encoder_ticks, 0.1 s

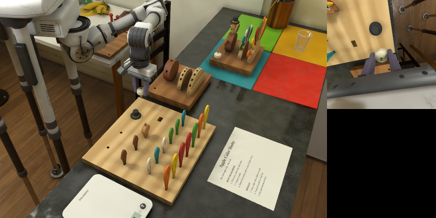R joints -37 103 67 129 65 98 16, 528 -175 107, 0 -1 -100, -92 39 0, 32. Torso joints 687. Base. Camera 691 -1056 844, -6 73 -68, 99 10 2
1630,3222,2815,3516,2793,3164,2233,32,687,0,0,2048

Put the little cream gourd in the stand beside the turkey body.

1520,3219,2814,3532,2792,3164,2328,22,687,0,0,2048
